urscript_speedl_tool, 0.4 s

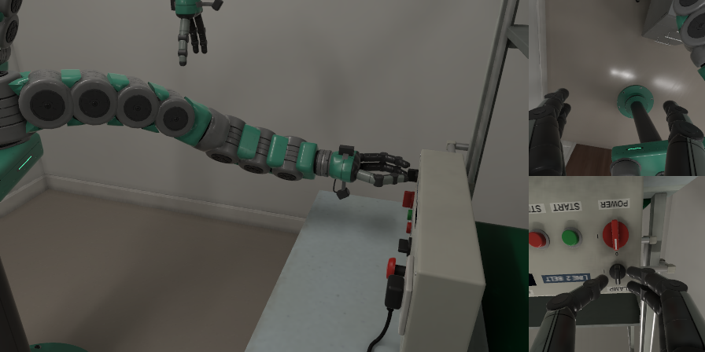R 286 413 841, 95 0 -32, 32 0 95, 25, tips 0 -21 146, 12 21 146, -12 21 146. L -181 221 1135, 0 100 0, -14 0 -99, 126, tips 0 75 145, 12 -74 147, -12 -74 147. Camera 1317, 0 45 90, 100 0 0

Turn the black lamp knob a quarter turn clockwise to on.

speedl(in_tool([0.000, 0.001, 0.022, 0.00, 0.00, 0.00]), a=5) # right
rq_move(231) # right
set_thumb([0.000, 0.015, 0.000]) # right
set_index([0.000, -0.011, 0.000]) # right
set_middle([0.000, -0.011, 0.000]) # right
speedl(in_tool([0.000, 0.000, 0.000, 0.00, 0.00, 0.00]), a=5) # left
rq_move(0) # left
set_thumb([0.000, 0.000, 0.000]) # left
set_index([0.000, 0.000, 0.000]) # left
set_middle([0.000, 0.000, 0.000]) # left
